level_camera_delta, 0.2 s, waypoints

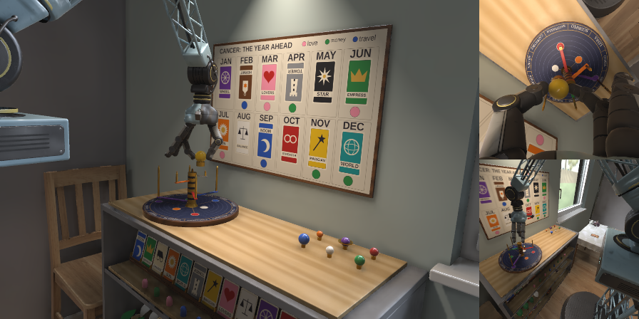R -128 192 1232, 0 100 0, -100 0 7, 34, tips 0 -31 175, 30 107 171, 0 27 177, -30 98 175. Camera 1301, 1 16 99, 100 -5 0

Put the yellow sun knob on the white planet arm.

R479493523500487500485t500514496i500501499m500480494r500500500
